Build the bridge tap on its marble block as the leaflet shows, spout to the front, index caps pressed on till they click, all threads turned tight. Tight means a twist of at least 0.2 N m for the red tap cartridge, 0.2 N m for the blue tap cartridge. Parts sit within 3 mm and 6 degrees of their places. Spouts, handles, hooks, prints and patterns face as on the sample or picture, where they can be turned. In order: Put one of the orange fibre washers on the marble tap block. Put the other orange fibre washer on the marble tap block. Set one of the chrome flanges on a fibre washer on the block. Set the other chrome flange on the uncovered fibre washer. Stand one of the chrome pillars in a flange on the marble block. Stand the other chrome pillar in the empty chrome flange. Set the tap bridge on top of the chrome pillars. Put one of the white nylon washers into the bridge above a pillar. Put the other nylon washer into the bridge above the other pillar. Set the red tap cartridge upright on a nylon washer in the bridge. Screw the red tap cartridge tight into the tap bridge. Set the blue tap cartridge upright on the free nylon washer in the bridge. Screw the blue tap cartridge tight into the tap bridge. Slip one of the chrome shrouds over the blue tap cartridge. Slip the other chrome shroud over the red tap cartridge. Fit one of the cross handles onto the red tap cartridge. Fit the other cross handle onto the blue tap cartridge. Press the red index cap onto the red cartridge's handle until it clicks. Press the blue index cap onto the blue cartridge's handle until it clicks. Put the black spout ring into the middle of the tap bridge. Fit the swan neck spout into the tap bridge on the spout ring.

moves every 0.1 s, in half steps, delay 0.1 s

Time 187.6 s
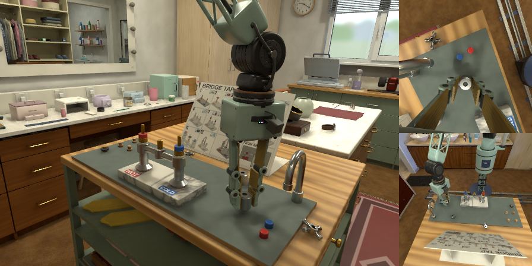C518 R530584394501600501407501464036e451421358

R446398528499472501500
R422410542499460501500
R408424548497452503500
R402428551499448504500
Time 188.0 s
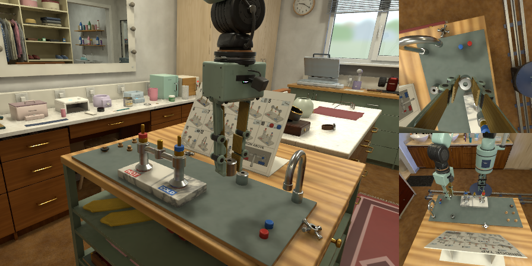C518 R517564400503600501418503444036e438404359

R402434551499448504500
R404436549497448506500
R414446545497454506500
R429460537500462506500
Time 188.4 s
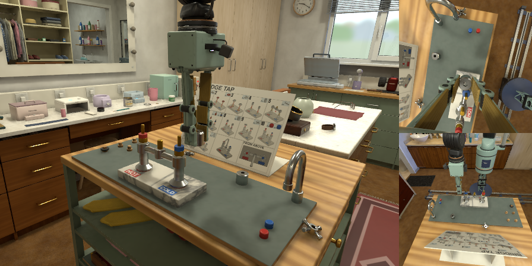C518 R497550411503600500444502417036e422388363

R453482524500474506500
R474500513500484506500
R492508506
hold
